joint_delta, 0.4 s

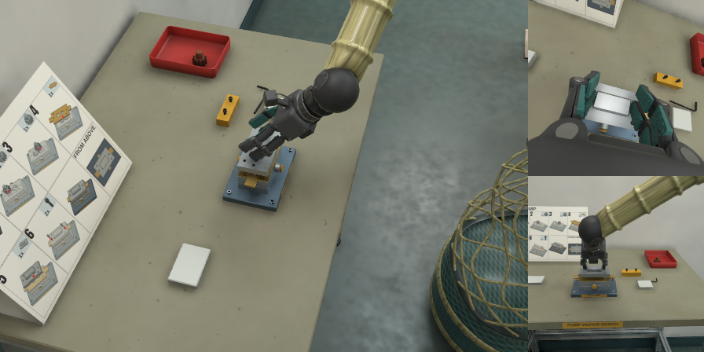R joints 133 1 44 93 91 57 107, 863 73 119, 63 -22 -74, -35 -94 -2, 62. Torso joints 504. Camera 931 1039 1132, -6 -65 -76, -100 8 0

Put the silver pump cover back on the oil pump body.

R495497497503493497510490
